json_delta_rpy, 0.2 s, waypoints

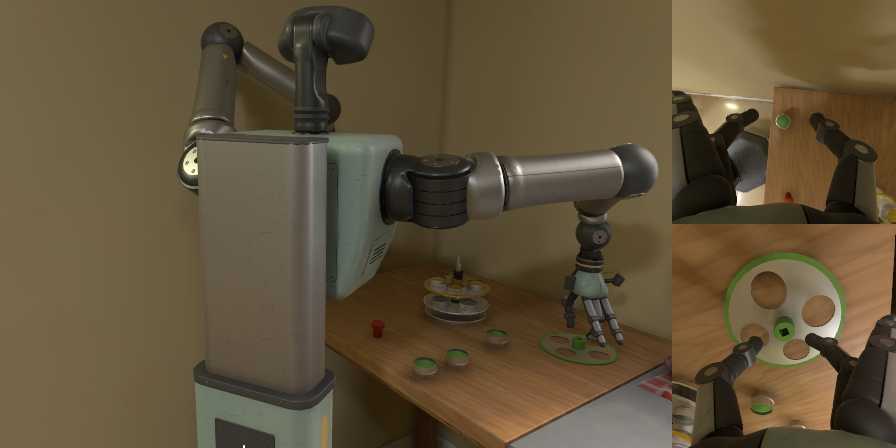R 542 -478 55, 0 2 -100, -76 -65 -1, 50, tips 0 -35 145, 23 100 131, 0 33 147, -23 98 133. L 497 276 300, 24 44 -87, 87 -49 0, 59, tips 0 40 145, 23 -101 131, 0 -38 147, -23 -102 129. Base. Camera -836 -468 582, 88 41 -22, 42 -91 1

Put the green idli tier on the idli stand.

{"right": {"position": {"x": -0.6, "y": -2.0, "z": -20.4}, "grip": 0.23, "thumb": {"thumb_x": 0.0, "thumb_y": 12.0, "thumb_z": 0.0}, "index": {"index_x": 0.0, "index_y": 2.1, "index_z": -1.9}, "middle": {"middle_x": 0.0, "middle_y": -11.0, "middle_z": 0.0}, "ring": {"ring_x": 0.0, "ring_y": 4.0, "ring_z": -3.7}}, "left": {"position": {"x": 0.3, "y": 0.0, "z": -0.2}, "rotation": {"roll": -0.1, "pitch": 0.0, "yaw": 0.0}, "thumb": {"thumb_x": 0.0, "thumb_y": 0.0, "thumb_z": 0.8}, "index": {"index_x": 0.0, "index_y": -3.0, "index_z": -2.9}, "middle": {"middle_x": 0.0, "middle_y": -0.3, "middle_z": 0.0}, "ring": {"ring_x": 0.0, "ring_y": 0.4, "ring_z": 0.4}}, "base": {"forward": 0.0, "left": -0.1, "turn_left": 0.0}}
